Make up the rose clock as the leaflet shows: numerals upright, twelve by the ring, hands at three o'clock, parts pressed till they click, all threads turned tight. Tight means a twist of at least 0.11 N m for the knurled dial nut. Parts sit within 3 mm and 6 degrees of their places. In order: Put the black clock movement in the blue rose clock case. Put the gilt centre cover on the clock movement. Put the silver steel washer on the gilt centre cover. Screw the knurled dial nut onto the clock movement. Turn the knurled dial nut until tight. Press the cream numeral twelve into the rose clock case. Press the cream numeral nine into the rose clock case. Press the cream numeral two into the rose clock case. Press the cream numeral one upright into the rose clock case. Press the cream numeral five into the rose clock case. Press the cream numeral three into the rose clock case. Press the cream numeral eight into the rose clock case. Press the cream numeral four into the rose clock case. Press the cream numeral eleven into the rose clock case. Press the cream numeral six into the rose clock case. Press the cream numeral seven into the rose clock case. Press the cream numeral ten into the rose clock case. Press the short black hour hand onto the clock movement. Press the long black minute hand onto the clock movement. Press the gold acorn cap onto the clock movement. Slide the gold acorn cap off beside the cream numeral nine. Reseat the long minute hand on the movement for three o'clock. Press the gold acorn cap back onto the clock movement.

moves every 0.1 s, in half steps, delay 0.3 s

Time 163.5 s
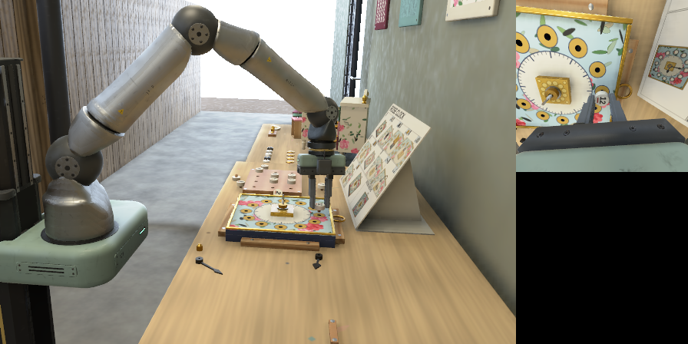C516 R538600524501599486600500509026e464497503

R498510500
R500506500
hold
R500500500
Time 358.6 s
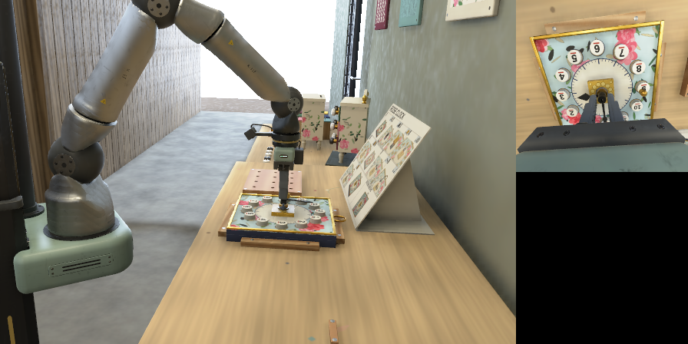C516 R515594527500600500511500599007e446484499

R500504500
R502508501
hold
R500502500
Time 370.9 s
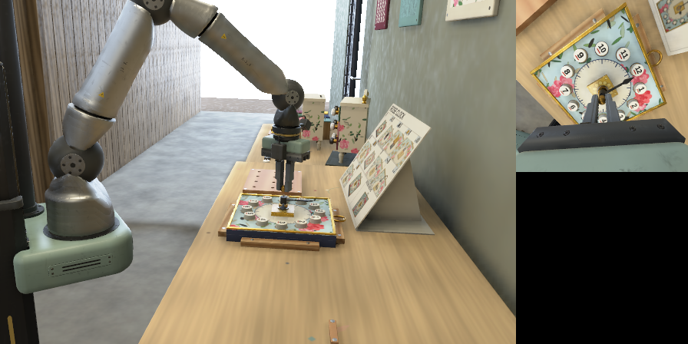C516 R515591527500600500585500448013e442482511

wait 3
R500506500
R501510498
R501512498
R500510500
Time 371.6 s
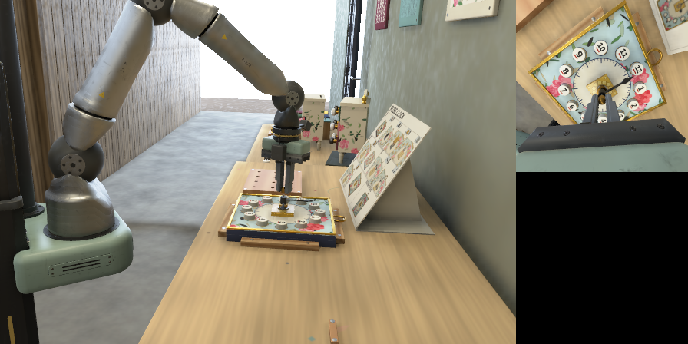C516 R515591527500600500585500448013e442482511

R500506500
hold
R500500500
hold
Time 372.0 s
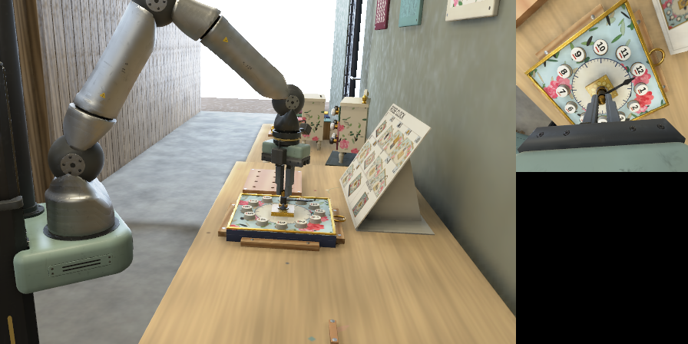C516 R515594527500600500585500448013e443483511

R500500500500500500511
hold
hold
R500492500
R500484500
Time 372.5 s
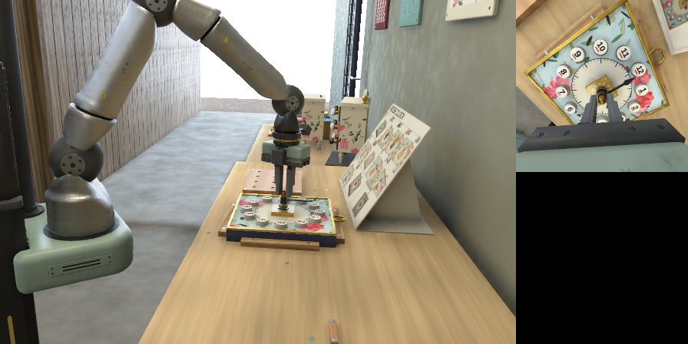C516 R515594527500600500585500448024e443483511

R500480500
R500482500
R500490500
hold
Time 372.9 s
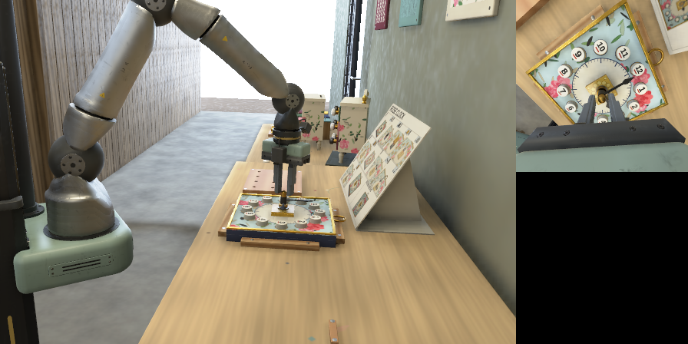C516 R515592527500600500585500448024e442483511

hold
R500500500500500500477
hold
hold
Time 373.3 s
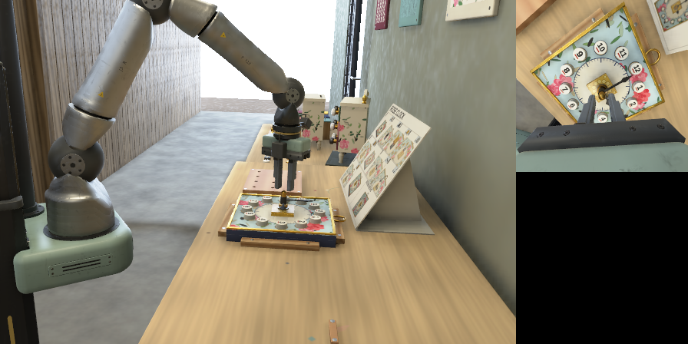C516 R515590527500600500585500448024e441482511

hold
R500502500
R500506500
R500512500
R500516500
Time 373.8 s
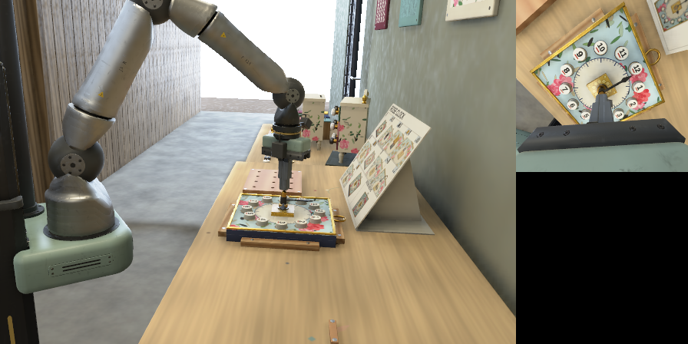C516 R515590527500600500585500448000e441482511

R500524500
R500534500
R498538499
R500538500
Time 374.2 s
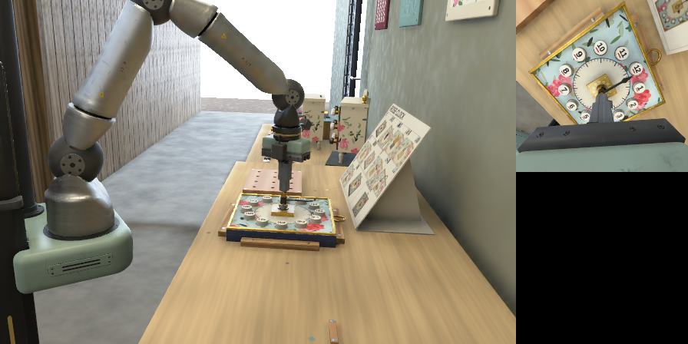C516 R515590527500600500585500448000e442482511

R500528500
R500510500
R500498500
R500494500
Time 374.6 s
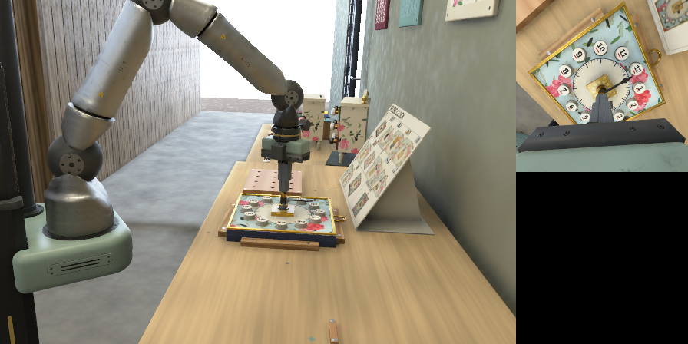C516 R515591527501600500585499448000e442482511

R500492500500500500523
hold
R500498500
hold
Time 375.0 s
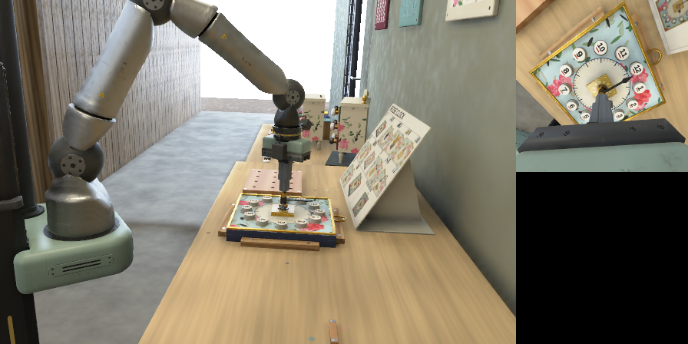C516 R515590527500600500585500448000e441482511

R500504500
R500514500
R500520500
R500520500
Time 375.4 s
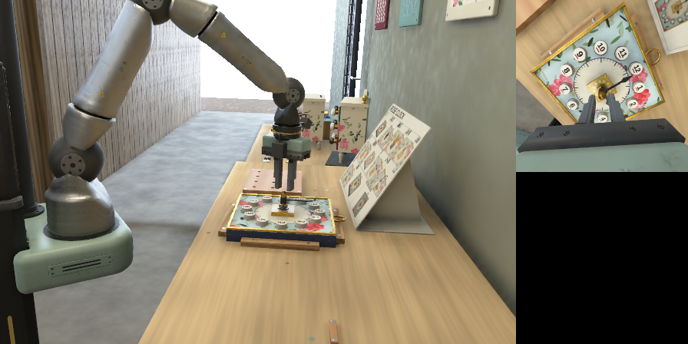C516 R515590527500600500585500448023e441482511

R500516500
hold
hold
R500500500500500500477
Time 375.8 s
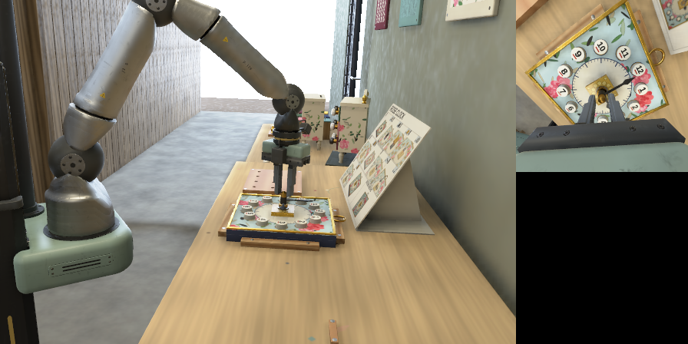C516 R515594527500600500585500448023e443483511

hold
hold
hold
hold
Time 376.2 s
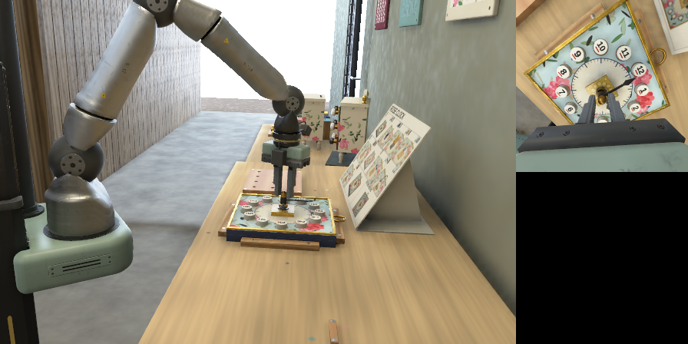C516 R515594527499600500585500448013e443483511

hold
hold
R500498500
R500496500
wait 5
R500496500501500498511
hold
R500496500500500500500
R500500500
R500494500
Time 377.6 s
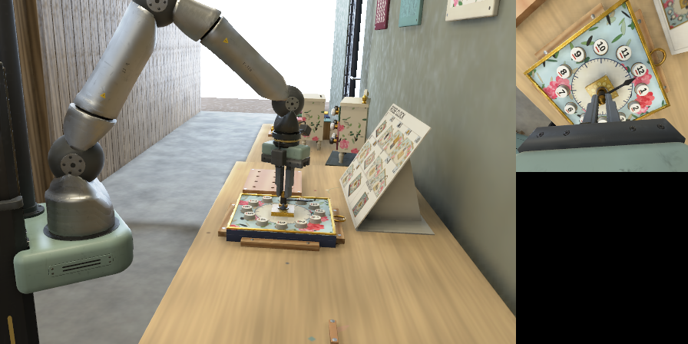C516 R515594527500600500585500448023e443483511

R500480500
R500458500500500500507
R500430500
R500412500500500500529
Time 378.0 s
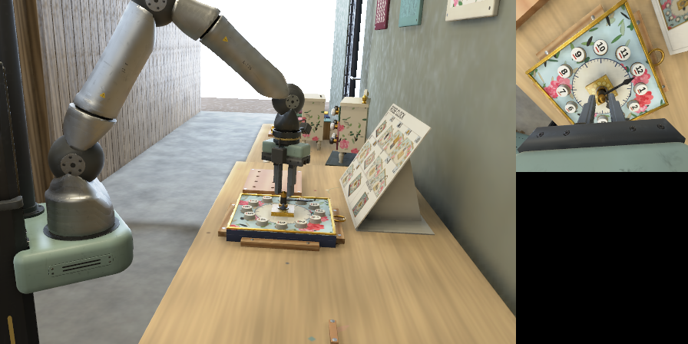C516 R515592527500600500585500448024e443483511

R500406500
R500422500500500500511
R500448500
R500472500
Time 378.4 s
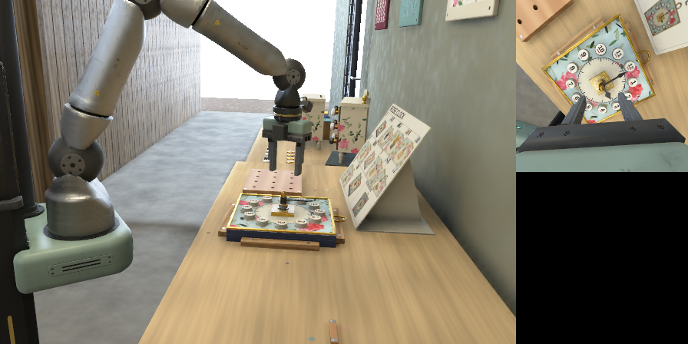C516 R515576527500600500585500448060e436480510

hold
hold
hold
hold
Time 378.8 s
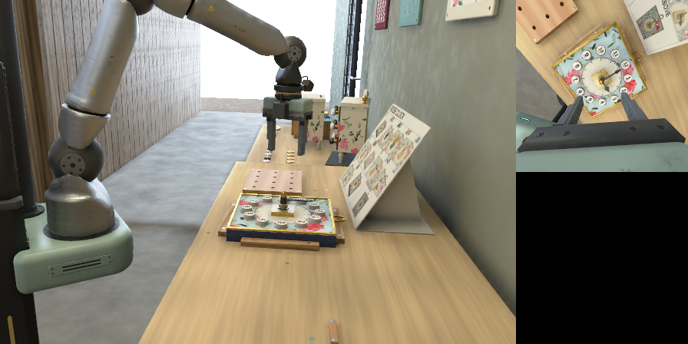C516 R515566527500600500585500448070e432478509

hold
hold
hold
hold
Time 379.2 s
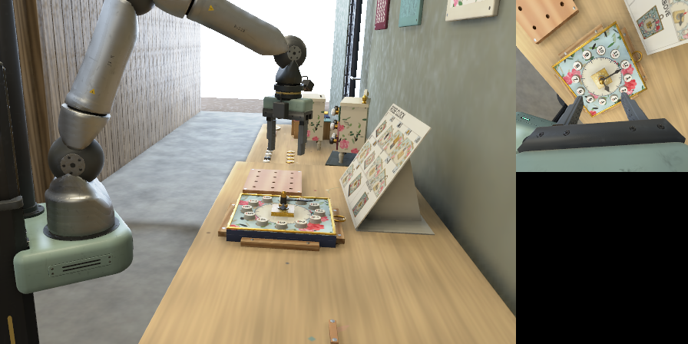C516 R515566527500600500585500448070e432478509

hold
hold
hold
hold
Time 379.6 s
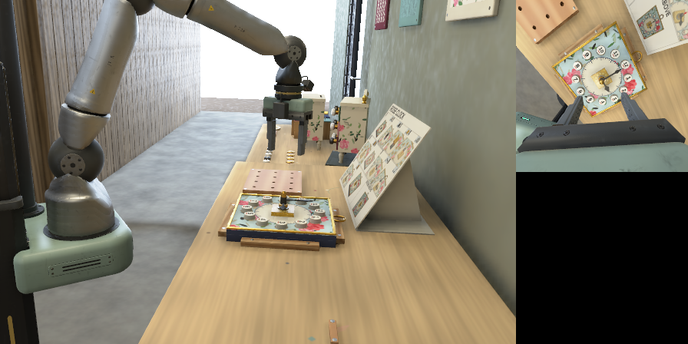C516 R515566527500600500585500448070e432478509

done
